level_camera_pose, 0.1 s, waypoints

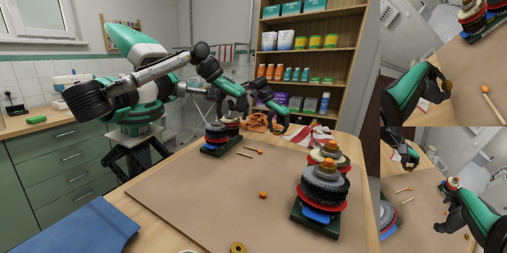R 132 184 585, 2 100 8, 97 0 -24, 41, tips 15 8 125, 15 85 126, 7 43 74, -10 41 66, -21 39 60. L 372 313 756, 1 100 -1, -79 1 61, 16, tips 15 -25 124, 16 -68 125, 7 -43 64, -9 -40 57, -21 -40 52. Base. Camera 413, -1 35 94, 100 3 0
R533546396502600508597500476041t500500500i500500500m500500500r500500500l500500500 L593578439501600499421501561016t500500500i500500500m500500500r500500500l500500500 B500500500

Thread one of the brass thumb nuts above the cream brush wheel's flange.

R533546396502600508597500476042 L576564447500600500406500533002t501486497i502513496m500499498r499497498l500499499
